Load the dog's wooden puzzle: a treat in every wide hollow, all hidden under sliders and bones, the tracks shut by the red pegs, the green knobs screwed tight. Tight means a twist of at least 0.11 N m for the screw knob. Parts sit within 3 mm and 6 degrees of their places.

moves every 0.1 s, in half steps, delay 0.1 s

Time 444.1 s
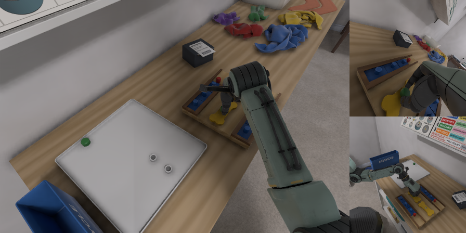C552 R544628364500600500533500594013t519534648i521577650m508554576r487551567e558589252

R496502501500568500500
R496500501498568499500
R495500503498570499500
R497500503499570498500
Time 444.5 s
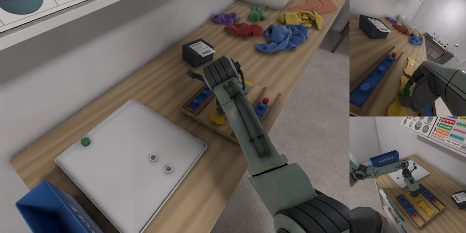C552 R543628364499600500575500566012t519535648i520578650m508554576r487551567e552584260

R496500501499568498500
R496500501500568500500
R498500501500556500500
R498500501498530499500
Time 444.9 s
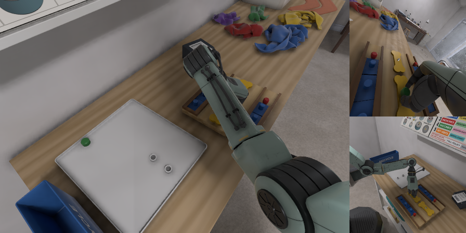C552 R543628364500600501598500520012t519535648i520579650m508554576r487551567e545576273

hold
hold
Rt501511498i502490498
Rt500501499i501499499m500500502r500499502
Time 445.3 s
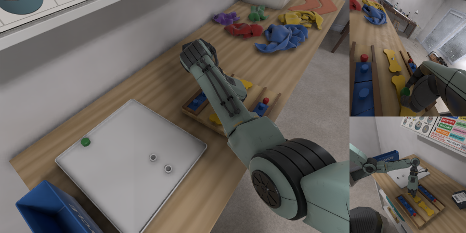C552 R543628364500600500600500507012t519535648i520579650m508554576r487551567e544572277

Rt499495500i500505500m500500503r500499503
Rt496495500i504503500m500500504r500499503
Rt489499500i510500500r500500503
Rt484505500i516494500m500500503
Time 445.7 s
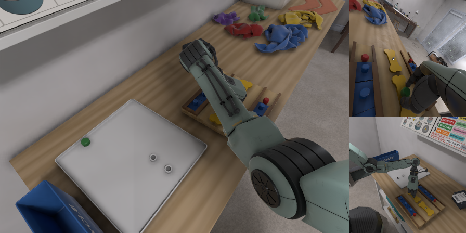C552 R543628364500600500600500507018t517531648i523583651m508554579r487550570e543572277

R500500500t484509500i515491500r500500502
Rt491510500i508491500
Rt501511500i500490499m500500501r500499501
Rt508512499i494489497m500500501r500500501
